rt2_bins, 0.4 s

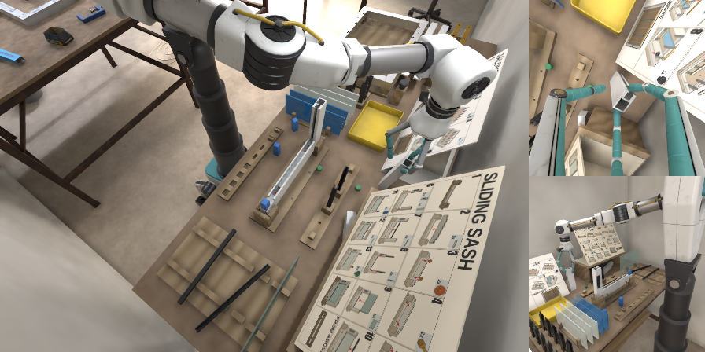R 707 2 952, 0 0 -100, 100 -10 0, 49, tips 0 -31 199, 27 15 199, -27 16 199. Base. Camera 610 -532 1590, -31 40 -86, 86 51 -7

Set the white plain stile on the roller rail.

0 128 128 128 128 128 128 204 128 134 128 125 126 128 131 127 128 128 128 128
